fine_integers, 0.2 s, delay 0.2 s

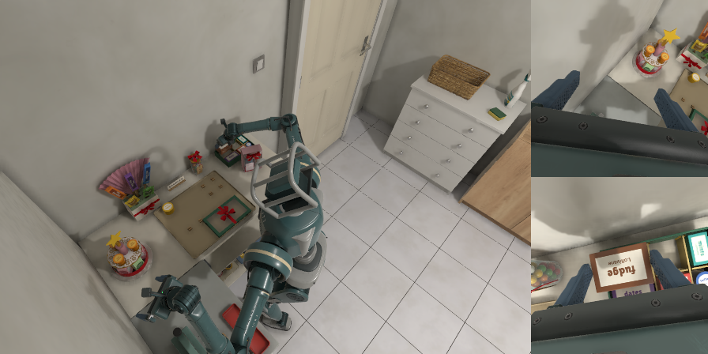R 568 -477 115, 45 -22 -87, -43 -90 0, 85. L 354 481 434, 74 3 -67, 5 -100 0, 110. Base. Camera -77 654 1494, 19 -57 -80, -94 -34 2
56752,-47725,11543,28549,-6525,7630,8460,35449,48092,43448,-28566,-726,-12630,11000,0,0,0

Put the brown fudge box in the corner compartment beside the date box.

56892,-48653,10400,28507,-6517,7743,8345,35425,48114,43461,-28565,-721,-12638,11000,-9,-19,-1
